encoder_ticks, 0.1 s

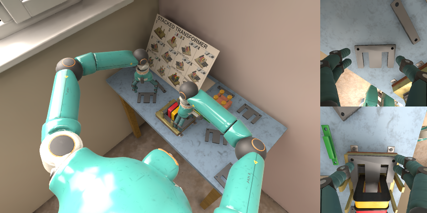R joints 79 18 -63 80 -108 96 85, 445 40 61, -2 -1 -100, -98 21 2, 79, tips 0 -48 145, 12 49 147, -12 48 147. L joints 82 63 -85 81 -86 74 -33, 520 315 53, -2 1 -100, 39 -92 -2, 90, tips 0 54 146, 12 -53 147, -12 -53 147. Torso joints 485. Base. Camera 11 -130 916, 44 31 -84, 51 -86 -6
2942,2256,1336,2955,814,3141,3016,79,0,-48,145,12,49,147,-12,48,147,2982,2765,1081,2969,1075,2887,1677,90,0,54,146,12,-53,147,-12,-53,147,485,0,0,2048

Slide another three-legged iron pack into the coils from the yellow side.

2950,2240,1335,2932,813,3135,3010,65,0,-13,138,12,20,144,-12,19,142,2982,2765,1081,2970,1075,2887,1677,91,0,54,146,12,-53,147,-12,-54,147,485,0,0,2048
